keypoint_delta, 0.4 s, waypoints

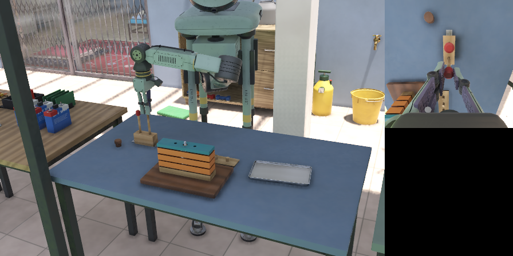R -232 657 1658, 0 100 0, 45 0 89, 18. Base. Camera 826, -2 42 91, 100 6 0

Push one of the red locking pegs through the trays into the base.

R512419480503500504498500494 B500500500
